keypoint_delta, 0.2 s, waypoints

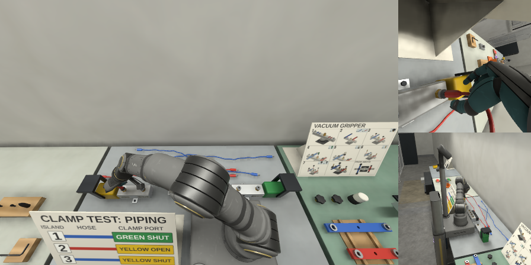R -348 585 209, -18 94 29, -85 0 -52, 23, tips 13 19 104, 12 71 105, 5 37 65. Base. Camera 701, 0 75 66, 100 0 0

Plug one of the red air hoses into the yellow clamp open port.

R493497500507500505493501497t500499500i499510498m500499498 B500501500
